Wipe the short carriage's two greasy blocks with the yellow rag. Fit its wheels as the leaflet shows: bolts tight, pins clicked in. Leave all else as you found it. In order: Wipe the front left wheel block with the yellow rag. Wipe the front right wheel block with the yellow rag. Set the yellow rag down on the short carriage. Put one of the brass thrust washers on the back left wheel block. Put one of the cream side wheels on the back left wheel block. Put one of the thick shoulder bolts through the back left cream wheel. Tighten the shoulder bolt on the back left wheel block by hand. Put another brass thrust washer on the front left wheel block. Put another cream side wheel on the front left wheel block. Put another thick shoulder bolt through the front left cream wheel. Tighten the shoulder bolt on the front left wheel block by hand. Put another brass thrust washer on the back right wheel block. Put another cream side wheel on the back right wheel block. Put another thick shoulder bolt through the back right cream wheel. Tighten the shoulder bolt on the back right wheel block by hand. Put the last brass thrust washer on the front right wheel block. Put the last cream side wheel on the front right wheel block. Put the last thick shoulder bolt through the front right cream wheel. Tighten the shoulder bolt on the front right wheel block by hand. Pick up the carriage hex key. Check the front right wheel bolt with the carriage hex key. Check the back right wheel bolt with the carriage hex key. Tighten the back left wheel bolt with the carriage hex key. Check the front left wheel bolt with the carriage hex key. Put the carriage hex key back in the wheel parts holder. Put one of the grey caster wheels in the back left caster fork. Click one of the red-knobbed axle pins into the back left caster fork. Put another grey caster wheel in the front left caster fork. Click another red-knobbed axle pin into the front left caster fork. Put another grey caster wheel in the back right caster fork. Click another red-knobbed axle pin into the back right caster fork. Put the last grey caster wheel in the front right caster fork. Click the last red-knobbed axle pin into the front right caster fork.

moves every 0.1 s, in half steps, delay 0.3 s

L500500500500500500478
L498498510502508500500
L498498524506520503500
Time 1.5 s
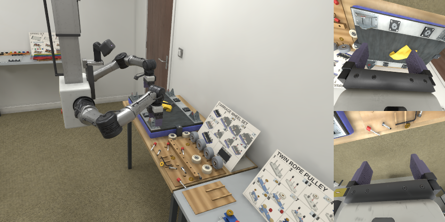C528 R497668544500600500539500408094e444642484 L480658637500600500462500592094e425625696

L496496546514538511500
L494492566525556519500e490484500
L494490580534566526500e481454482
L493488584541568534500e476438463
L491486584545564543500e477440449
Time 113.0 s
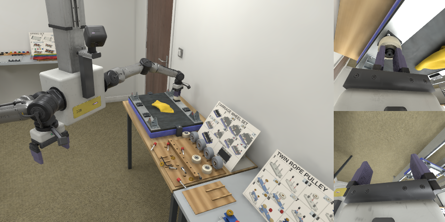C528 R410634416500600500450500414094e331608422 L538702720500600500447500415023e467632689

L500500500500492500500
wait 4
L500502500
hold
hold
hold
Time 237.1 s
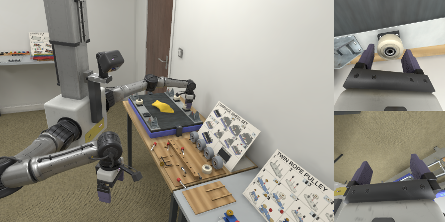C528 R465655398500600500477500403094e388630381 L559705677500600500495500600068e482651653

L526460501
L527470499
L518484499
hold
hold
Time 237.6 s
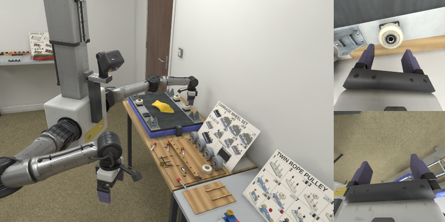C528 R465655398500600500477500403094e388630381 L563697677500600500495500600068e488649646

hold
hold
hold
L499500484498512498460
L494500466496526497460e448468564
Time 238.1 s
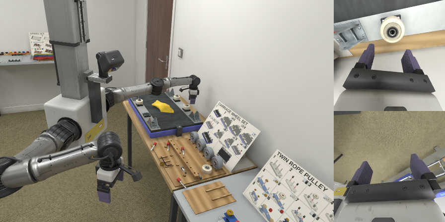C528 R465655398500600500477500403094e388630381 L566695677500600500495500600068e494651638

L487500447495544495460e442468565
L485502426493558493500
L484504408492570490460
L482504397490578490465
L481502393490584488500
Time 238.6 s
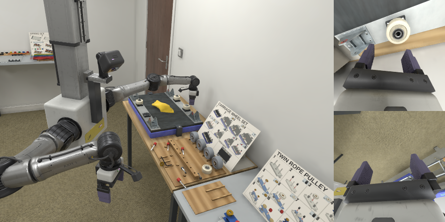C528 R465655398500600500477500403094e388630381 L565695670502600498514502599067e485646648

L481502391493584484500e474500522
L479502391493584482500e479500517
L479504391493584481500e488500510
L481508391496584479500
L481510391496584477500
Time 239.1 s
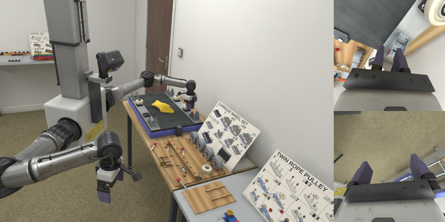C528 R465655398500600500477500403094e388630381 L560696644508599488576502565023e475645658

L479514391496584475500
L479514391499582473500
L481514393499582471500e514502488
L481514391499580469500e519502485
L481516391502580468500e522500482
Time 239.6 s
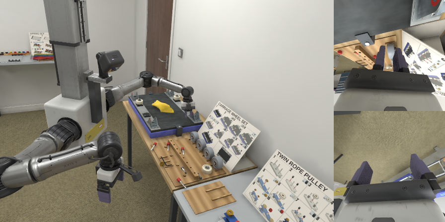C528 R465655398500600500477500403094e388630381 L554698614513596476599485493023e474647659

L481516393502578466500
L481514393502576464500
L480514395505576462500
L481514393507576461500e535504466
L481514393507574459500e538500458
